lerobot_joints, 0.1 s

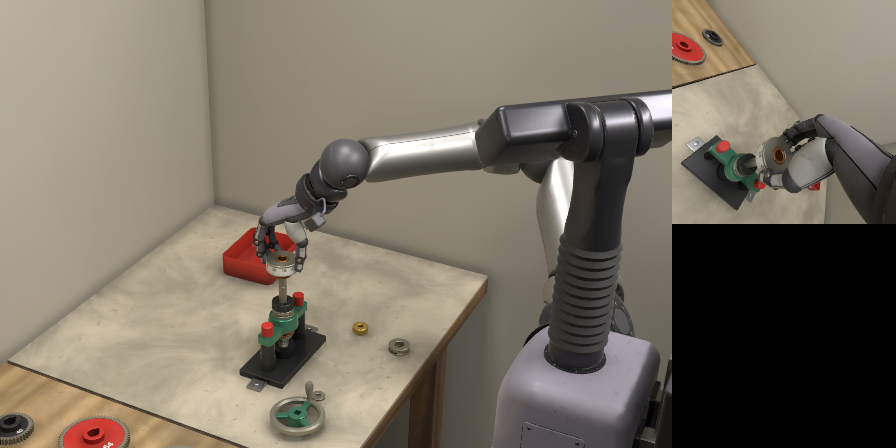R joints 144 52 48 104 -86 -60 48, 537 -188 1029, 0 0 -100, 100 -1 0, 41, tips 13 11 105, 17 65 105, 3 64 106, -11 57 102. Torso joints 692. Base. Camera -145 1009 1848, 39 -79 -48, -89 -45 1
{"j1.pos": 143.8, "j2.pos": 51.6, "j3.pos": 47.7, "j4.pos": 104.0, "j5.pos": -86.3, "j6.pos": -60.0, "j7.pos": 47.9, "grip.pos": 50, "thumb_x.pos": 13.2, "thumb_y.pos": 11.2, "thumb_z.pos": 104.6, "index_x.pos": 17.0, "index_y.pos": 64.9, "index_z.pos": 105.3, "middle_x.pos": 3.1, "middle_y.pos": 64.0, "middle_z.pos": 105.5, "ring_x.pos": -10.7, "ring_y.pos": 56.9, "ring_z.pos": 102.2, "t1.pos": 691.9, "forward.pos": 0.0, "left.pos": 0.0, "turn_left.pos": 0.0}

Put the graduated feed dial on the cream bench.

{"j1.pos": 146.3, "j2.pos": 51.7, "j3.pos": 50.5, "j4.pos": 102.4, "j5.pos": -83.0, "j6.pos": -64.5, "j7.pos": 45.4, "grip.pos": 32, "thumb_x.pos": 15.8, "thumb_y.pos": 44.6, "thumb_z.pos": 94.5, "index_x.pos": 16.5, "index_y.pos": 42.9, "index_z.pos": 99.3, "middle_x.pos": 3.9, "middle_y.pos": 50.0, "middle_z.pos": 101.5, "ring_x.pos": -10.8, "ring_y.pos": 56.9, "ring_z.pos": 102.2, "t1.pos": 690.8, "forward.pos": 0.0, "left.pos": 0.1, "turn_left.pos": 0.0}
